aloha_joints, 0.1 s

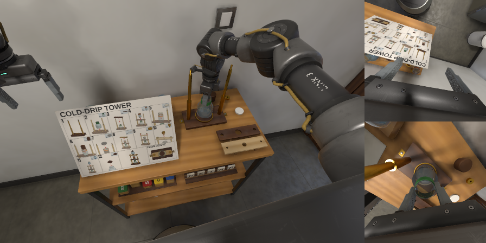R joints 88 16 -122 48 -64 20 -104, 661 -287 145, 0 0 -100, 78 -63 0, 47. L joints 123 29 -125 92 -72 28 148, 566 286 387, 0 0 -100, 0 100 0, 110. Torso joints 835. Base. Head -15 53. Camera 123 -19 743, 58 -16 -80, -26 -96 0
[2.151, 0.509, -2.178, 1.605, -1.255, 0.490, 2.590, 1.00, 1.540, 0.278, -2.132, 0.830, -1.113, 0.351, -1.824, 0.43, 0.835, 0.000, 0.000, 0.000, -0.266, 0.920]

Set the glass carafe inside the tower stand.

[2.151, 0.509, -2.178, 1.604, -1.255, 0.490, 2.590, 1.00, 1.529, 0.279, -2.131, 0.830, -1.102, 0.341, -1.821, 0.34, 0.835, 0.000, 0.000, 0.000, -0.266, 0.920]
